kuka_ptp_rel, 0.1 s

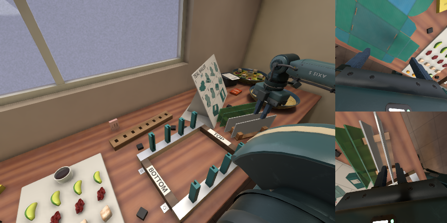R joints 69 110 -74 90 -83 87 89, 242 -644 135, -1 1 -100, -95 32 1, 24. L joints 108 88 -89 115 -81 107 -134, 340 418 216, 0 0 -100, 30 -95 0, 110. Torso joints 397. Base. Camera 100 -52 490, 65 -48 -59, -60 -80 0

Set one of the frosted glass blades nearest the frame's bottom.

R: PTP_REL {A1 -0.27, A2 -0.46, A3 -0.64, A4 -0.93, A5 -0.03, A6 -0.92, A7 0.38}
L: PTP_REL {A1 0.00, A2 -0.06, A3 0.00, A4 -0.03, A5 0.00, A6 0.01, A7 0.04}
